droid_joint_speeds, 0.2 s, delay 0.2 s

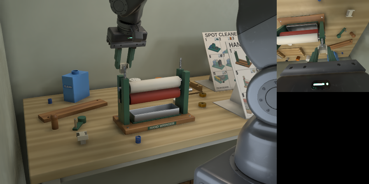R joints -19 22 103 -20 38 49, 533 50 1042, 36 -10 -93, 26 96 0, 29. Torso joints 482. Base. Camera -160 549 1230, 74 -60 -32, -63 -78 0

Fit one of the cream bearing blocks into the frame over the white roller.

[0.00, 0.09, 0.08, -0.08, -0.16, 0.10, 1.00, 0.000, 0.000, 0.000, 0.00]
